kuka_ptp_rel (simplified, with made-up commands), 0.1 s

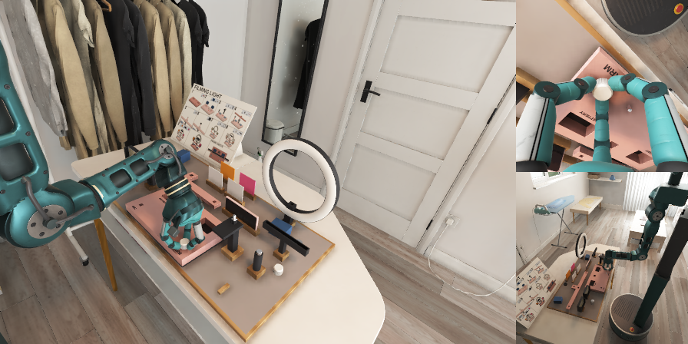R joints -32 -4 98 -41 -96 -90, 342 80 56, -1 -1 -100, -48 88 -1, 19, tips 0 -17 151, 16 9 151, -15 9 151. Torso joints 811. Base. Camera 189 -429 595, 50 71 -51, 85 -52 11

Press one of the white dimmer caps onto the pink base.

PTP_REL {A1 -0.08, A2 -0.06, A3 0.25, A4 -0.02, A5 -0.19, A6 -0.06}
GRIP(3.7)
